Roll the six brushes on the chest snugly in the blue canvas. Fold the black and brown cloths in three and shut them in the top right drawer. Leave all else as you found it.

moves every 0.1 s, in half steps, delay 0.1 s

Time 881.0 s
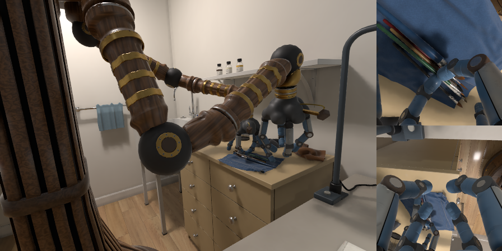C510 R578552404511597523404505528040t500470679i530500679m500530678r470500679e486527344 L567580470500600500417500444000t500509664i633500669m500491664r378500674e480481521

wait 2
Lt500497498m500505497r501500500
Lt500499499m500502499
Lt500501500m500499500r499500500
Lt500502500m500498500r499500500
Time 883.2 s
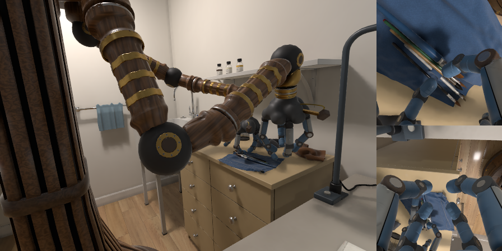C510 R578552404511597523404505528040t500470679i530500679m500530678r470500679e486527344 L567577471501600500417501444018t500519663i646500657m500481663r357500660e480479523

L496488501
hold
hold
hold
R500500508499500502500t500506500i495500500m500495500r505500500 L496496505t500495500m500505500r497500497
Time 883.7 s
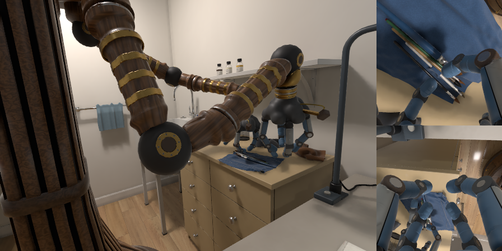C510 R578552404511597523404505528040t500470679i530500679m500530678r470500679e486527344 L567576471500600500417500444018t500519663i646500657m500481663r357500660e480478524

R505502520t500512500i489500500m500490500r511500500 L495494511
R510504530499500504500t500512500i488500500m500489500r512500500 L493494517t500495500m500506499
R514506537500498506500t500506500i494500500m500489500r507500500 L492492521t500499499i499500501m500503498
R516510544500498506500t500504500i494500500m500495500r506500500 L489492524t500497498i495500504m500505496r499500499
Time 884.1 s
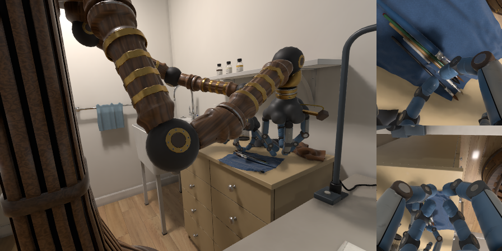C510 R581553410507597522404501527018t500482679i519500679m500520679r481500679e493524344 L566575474500600500417500444007t500513663i646500657m500487663r358500661e479478526

R518514551500500506500t500502499i498500499m500499499r502500499 L488492526t500499500i499500501m500501500r496500497
R517516555502500507500t500505498i493500497m500496497r507500497 L488494528t500498499i498500502m500503499r498500498
R517516555502498507500t500501500i498500500m500498501r502500500 L487496530t500497498i493500505m500505497r502500501
R515518555502498509500m500499501 L487498530t500500501i501500499m500499501r498500498e495496515
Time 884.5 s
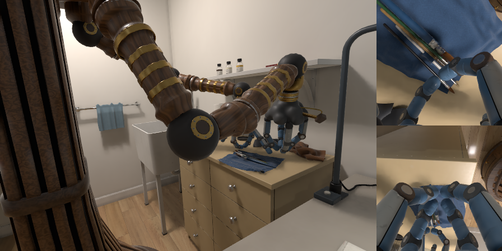C510 R585557422501597522404495526010t500486678i515500678m500516678r486500678e503521348 L564574480501600500417501444001t500511661i643500660m500491661r357500660e476479532

R515520555502498507500t500498501 L489500530
R513522554500500506500 L489500530500502500500i506500495
R512522551500500506500 L490500528
R510524551501498504500 L489502530500502500500
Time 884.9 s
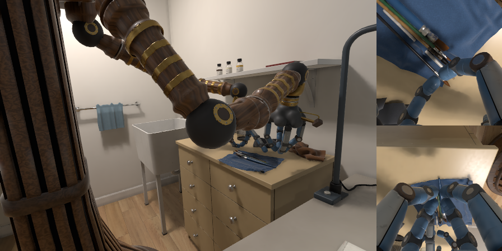C510 R588562434494597522404488526012t500484679i516500679m500516679r485500679e513516354 L562575486501600500416501445004t500512663i646500658m500488662r355500658e473479536

R510526551501498504500 L489504530
R506528550499500504500 L488506528500502500500
R505530547499500502500 L488506528
R504528543499500502500 L491506524
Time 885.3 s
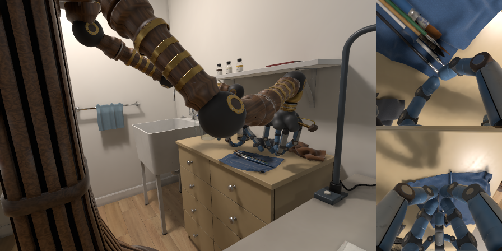C510 R591570446490597521404484525012t500484679i516500679m500516679r485500679e519513361 L560576493501600500416500446004t500512663i646500657m500488662r355500658e470480540

R503524534499500502500 L492506521500502500500e501496504
R501518525 L493506517
R501512519502500501500 L495502511
R499506510
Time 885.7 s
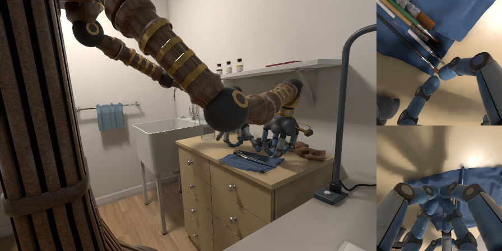C510 R591574451488597521405483524012t500484679i516500679m500516679r485500679e522512366 L559578496500600500415500447004t500512663i646500657m500488662r355500658e468479542

L497498503
hold
hold
R496500499 L496500499
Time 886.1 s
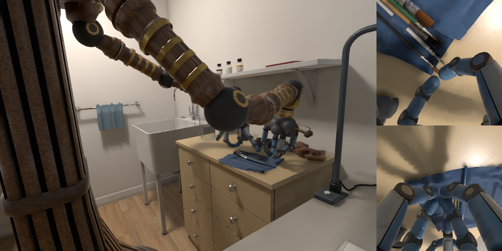C510 R591574451488597521405483524012t500484679i516500679m500516679r485500679e522512366 L559578496500600500415500447004t500512663i646500657m500488662r355500658e468479542

R496502499 L496504499
R498506501 L498506499
R498510501 L498508501
R496510501 L498510501
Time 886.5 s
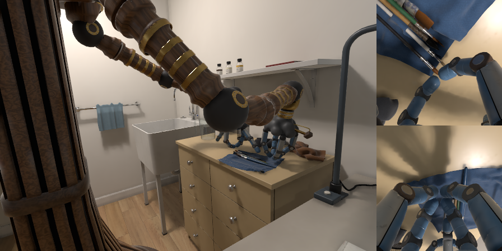C510 R591576451488597522405483524012t500484679i516500679m500516679r485500679e522512366 L559580496500600500415500447004t500512663i646500657m500488662r355500658e468480541

R496510499 L496510499
R496510499 L496508499
R496510499 L498508499
R496510499 L498510501
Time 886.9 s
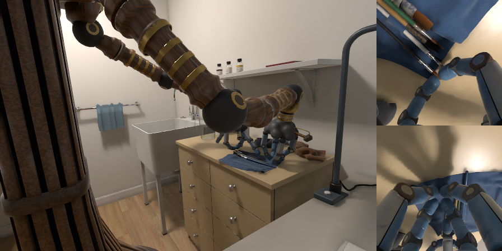C510 R591579451488597521405483524012t500484679i516500679m500516679r485500679e521513366 L559582496500600500415500447004t500512663i646500657m500488662r355500658e468481540

R496510501 L498508501
R498508501 L498506501
R498504501 L498504499
hold
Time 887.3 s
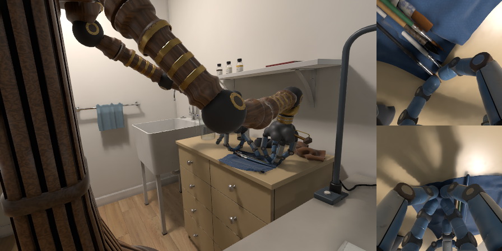C510 R591581451488597521405483524012t500485679i515500679m500516679r485500679e521513367 L559584496500600500415500447004t500512662i646500657m500488662r355500658e468482539

L498500501
hold
hold
Ri501500499 Lt500501501
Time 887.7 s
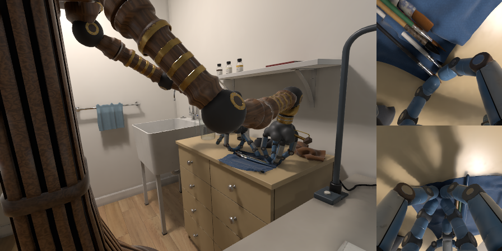C510 R591581451488597521405483524012t500485679i515500679m500516679r485500679e520513367 L559584496500600500415500447004t500511662i646500657m500488662r355500658e468482539

hold
Ri501500500
Lt500501502
Rt500498501i500500501
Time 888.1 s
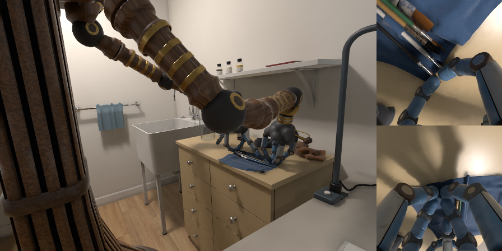C510 R591581451488597521405483524011t500485678i516500679m500516679r485500679e520513367 L559584496500600500415500447003t500511662i646500657m500488662r355500658e468482539

L498502501
L497502503t500502502
L494502505
Rt500498501 L493502510
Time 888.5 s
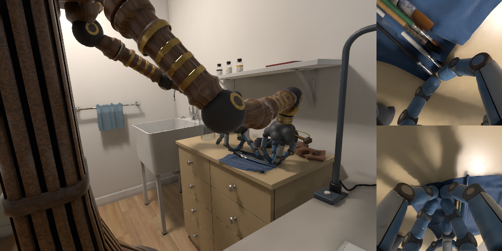C510 R591581451488597522405483524012t500485679i516500679m500516679r485500679e520513367 L559584497500600500415500447003t500511662i646500657m500488662r355500658e468482540

L490502514
L489502516
L489502516t500503502
L489502516t500501501
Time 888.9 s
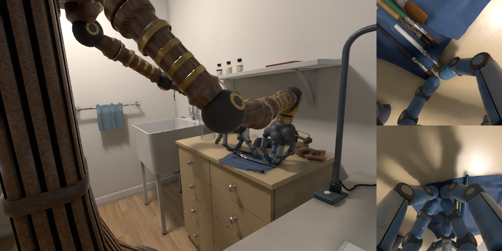C510 R591581451488597521405483524012t500485679i516500679m500516679r485500679e520513367 L557584500500600500415500447005t500513664i646500657m500488662r355500658e466483542

L490500514t500499499
Rt500497501 L488498513
L490498514e500494506
L492498512
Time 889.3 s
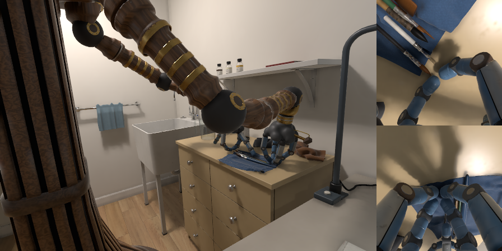C510 R591581451488597521405483524012t500484678i516500679m500516679r485500679e520513367 L555584503501600500415501447004t500512663i646500657m500488662r355500658e464483544

L493498510
hold
hold
Rt500498502
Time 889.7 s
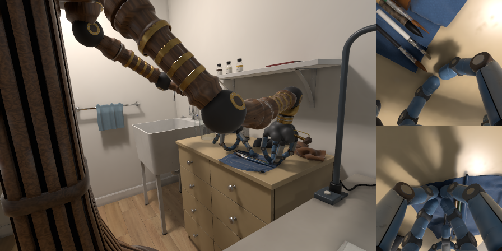C510 R591581451488597521405483524012t500484679i516500679m500516679r485500679e520513367 L555584504500600500415500447004t500512663i646500657m500488662r355500658e463483545

hold
Ri501500500 Lt500501500m500499501
L498494501t500504500m500496501
L498490499
Rt500497501 L497486497m500497500
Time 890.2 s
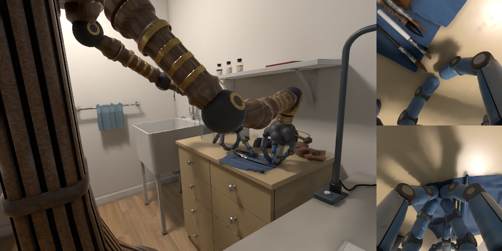C510 R591581451488597521405483524011t500485679i516500679m500516679r485500679e520513367 L555583504500600500415500447011t500516663i646500657m500485663r355500658e463482545

Ri499500500 L498484493
L500486492500496500500
Rt500497502 L499492489500492500500
L498494485500492500500
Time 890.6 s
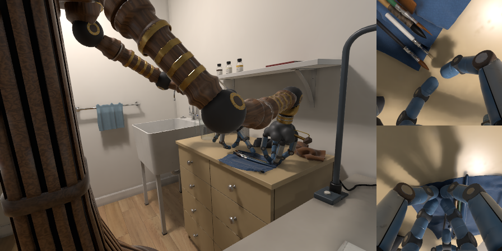C510 R591581451488597521405483524012t500485679i516500679m500516679r485500679e520513367 L555581502500600500417500445012t500516663i646500657m500484663r355500658e464482545

Rt500496502 L499496483500490500500
L501496484500490500500
Rt500496501 L501498482500490500500
L501498484500490500500
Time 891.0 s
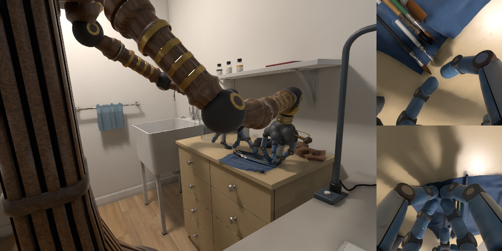C510 R591581451488597521405483524012t500484679i515500679m500516679r485500679e520513367 L556581497500600500422500438012t500516663i646500657m500484663r355500658e465483543

L502498486500490500500
L503504488500494500500
L501514490500498500500
L500520494e508502486
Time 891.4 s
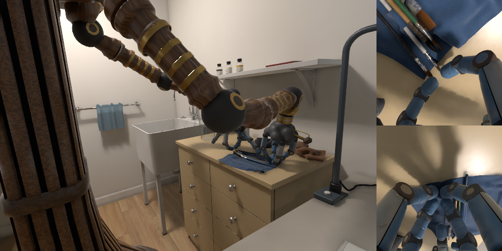C510 R591581451488597521405483524012t500484678i515500679m500516679r485500679e520513367 L556582495500600500424500435012t500516663i646500657m500484663r355500658e466484540

Rt500497502 L498518499
L499512502
L498512501
hold
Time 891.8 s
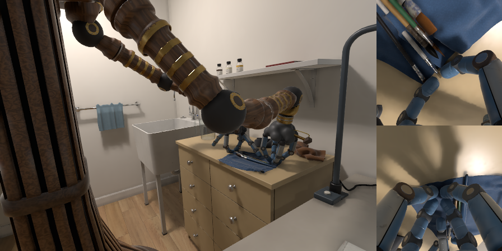C510 R591581451488597521405483524012t500484679i515500679m500516679r485500679e520513367 L557586495500600500424500435011t500516663i646500657m500485662r355500658e467484539

L498502499
hold
hold
hold
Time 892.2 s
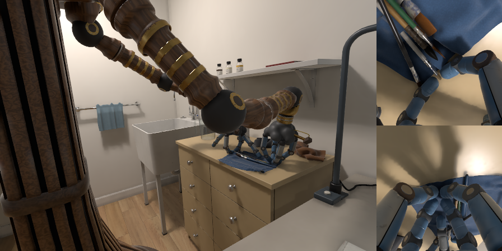C510 R591581451488597521405483524012t500484679i515500679m500516679r485500679e520513367 L557586495500600500424500435011t500516663i646500657m500485662r355500658e467484539

Lm500499501
Lt500499501m500500501
Lt500495500m500504500
hold
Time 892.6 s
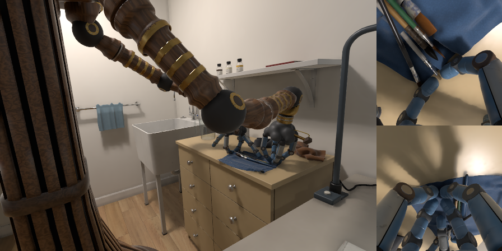C510 R591581451488597521405483524012t500484679i515500679m500516679r485500679e520513367 L557586495500600500424500435006t500513663i646500657m500487663r355500658e467484539

Lt500495500m500505500
Lt500496500m500504500
Lt500501500m500500501
Lt500498499i498500502m500504498r502500502
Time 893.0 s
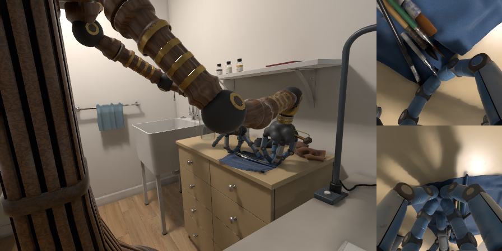C510 R591581451488597521405483524012t500484679i515500679m500516679r485500679e520513367 L557586495500600500424500435001t500510663i646500657m500489663r355500658e467484539

Lt500497497i492500506m500506496r508500506
Lt500496498
L498494501i492500506r508500506
Rt500496502 L498488501i492500506m500504497r508500506
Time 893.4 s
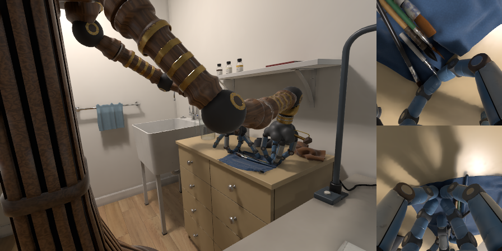C510 R591581451488597521405483524012t500484679i515500679m500516679r485500679e520513367 L557585495500600500424500435000t500509662i638500664m500491662r363500665e467484539

L498486501i492500505r508500505
L498488501500502500500i492500505r508500505
L495490503500504500500i493500505r508500505
L494490507500506500500
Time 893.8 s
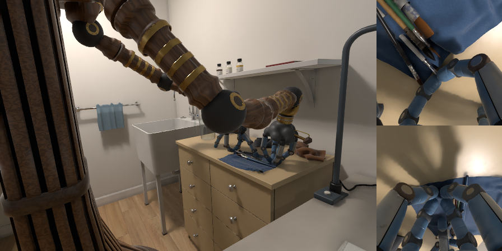C510 R591581451488597521405483524012t500484679i515500679m500516679r485500679e520513367 L557583495500600500423500436000t500509662i629500669m500491662r372500670e467484540

L493490508500508500500i495500504r506500504
L493492510500508500500i493500504r505500503
L490496512500506500500
L490498514500506500500
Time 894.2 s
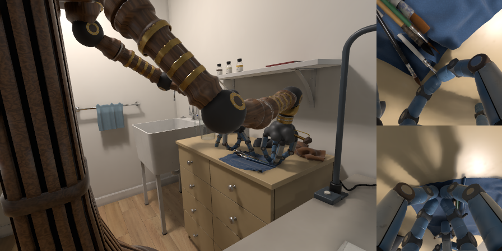C510 R591581451488597521405483524012t500484679i515500679m500516679r485500679e520513367 L555582497500600501420500440000t500509662i623500674m500491662r378500674e465483542

L487498517500506500500
L486498519500504500500
L489500518500504500500
L490500512e500494506
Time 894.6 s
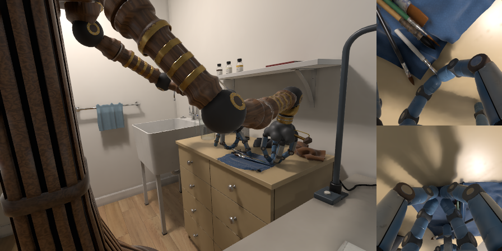C510 R591581451488597521405483524012t500484679i515500679m500516679r485500679e520513367 L553582501500600500417501444000t500509662i622500674m500491662r379500675e463483545

L493498508500502500500
hold
hold
hold
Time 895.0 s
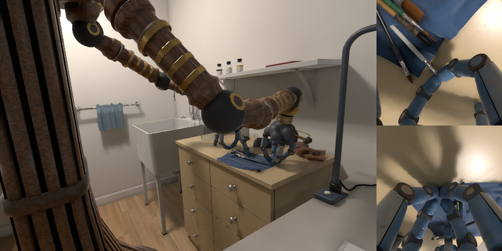C510 R591581451488597521405483524012t500484679i515500679m500516679r485500679e520513367 L553582502500600500417500444000t500509662i622500674m500491662r379500675e462482546

hold
hold
hold
hold
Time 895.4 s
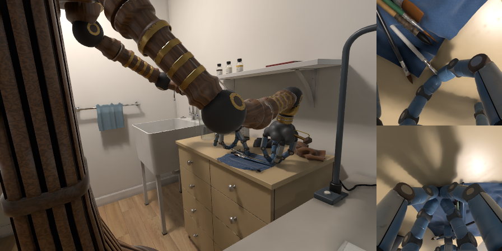C510 R591581451488597521405483524012t500484679i515500679m500516679r485500679e520513367 L553582502500600500417500444000t500509662i622500674m500491662r379500675e462482546

hold
hold
hold
hold
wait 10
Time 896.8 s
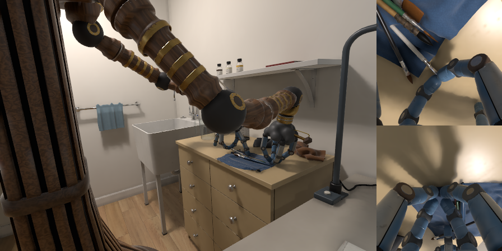C510 R591581451488597521405483524012t500484679i515500679m500516679r485500679e520513367 L553582502500600500417500444000t500509662i622500674m500491662r379500675e462482546

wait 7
R496502499 L497496503
L497492503
Rt500497502 L494488505
L494486507
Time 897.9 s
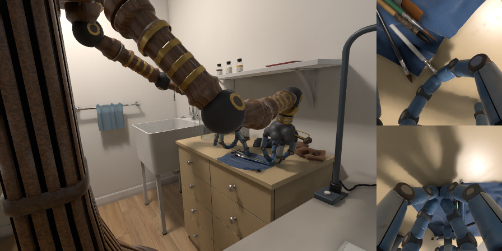C510 R591581451488597522404483524012t500484679i515500679m500516679r485500679e520513366 L553581502500600500417500444000t500509662i622500674m500491662r379500675e462482547

L493488508
L493490508
L491494510
L490494514
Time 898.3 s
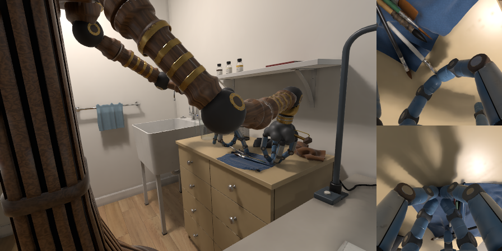C510 R591580451488597522404483524012t500485679i515500679m500516679r485500679e520513366 L552579504500600500417501444000t500509662i621500674m500491662r379500675e460481549

L490496514
L490496514
L489496517
L488496519
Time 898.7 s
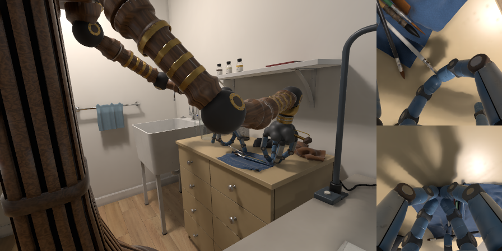C510 R591580451488597522404483524012t500485679i515500679m500516679r485500679e520513366 L550578507500600500417501444000t500509662i621500674m500491662r379500675e458481552

L489498518
Rt500496501 L487498515
L490498512
L493498508
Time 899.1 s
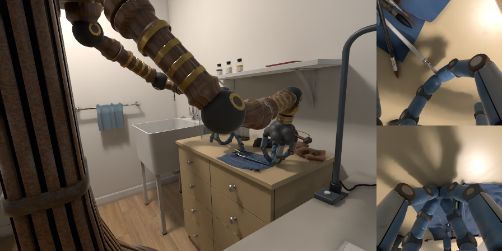C510 R591581451488597522404483524012t500484679i515500679m500516679r485500679e520513366 L548578511500600500417501444000t500509662i621500674m500491662r379500675e455482554

hold
R498502499
Rt500497502 L498498501
Ri501500500
Rt500497502
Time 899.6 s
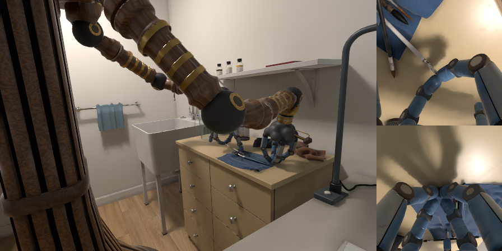C510 R591581451488597522404483524012t500485678i516500679m500516679r485500679e520513366 L547578512500600500417500444000t500509662i621500674m500491662r379500675e455482554

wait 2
L498498499498500499500
L498496499495502496500e496496505
L498494501493502496500
L497492503493502496500
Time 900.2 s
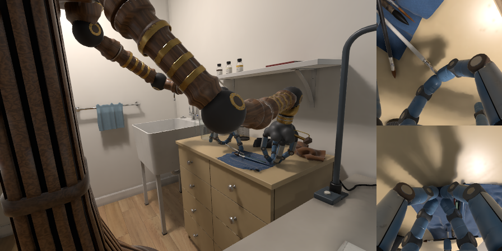C510 R591581451488597522404483524012t500485678i516500679m500516679r485500679e520513367 L547577512502600498417500445000t500509662i621500674m500491662r379500675e454481556

L495492503491502495500
L495494503490502493500
L496496505490502493500
L494496505491502495500
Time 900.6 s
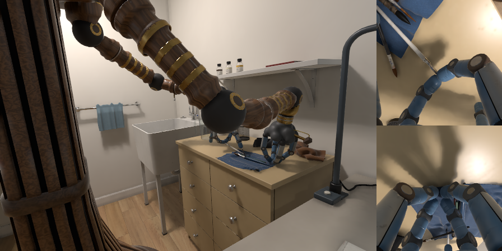C510 R591581451488597522404483524012t500485678i516500679m500516679r485500679e520513367 L547576512506599491416500446000t500509662i621500674m500491662r379500675e448483559

L491498508
L490500512
L486500519
L483498522
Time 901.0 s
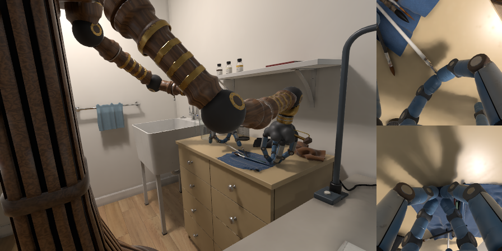C510 R591581451488597521404483524012t500485678i516500679m500516679r485500679e520513367 L546576514507599488415500447000t500509662i621500674m500491662r379500675e445484561

L481498523
Rt500496502 L483498524
L486500519e491494510
L490500512
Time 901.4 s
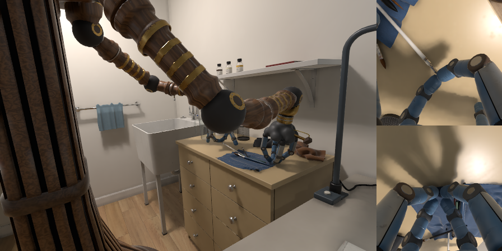C510 R591581451488597521404483524012t500485679i516500679m500516679r485500679e520513366 L542576520507599488415500447000t500509662i621500674m500491662r379500675e441484563

L494498505
hold
hold
hold
hold
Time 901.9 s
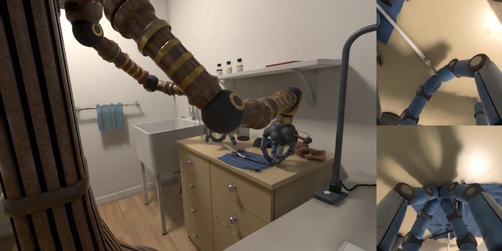C510 R591581451488597521404483524012t500485679i516500679m500516679r485500679e520513367 L541576520507599488415500447000t500509662i621500674m500491662r379500675e440483564

hold
hold
L499498498
Rt500496503
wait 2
Rt500496502 L496500501
L494500500502496501500
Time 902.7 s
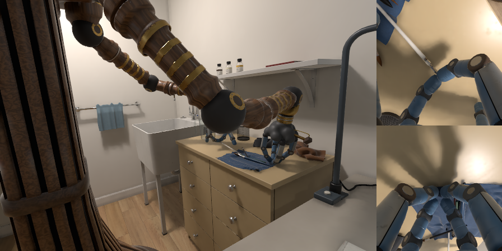C510 R591580451488597521404483524011t500485679i516500679m500516679r485500679e520513366 L541576520507599489416500446000t500509662i621500674m500491662r379500675e440483564

L490500499502492501500
L486500498502490501500
L484500497503490503500
L482500497503488503500
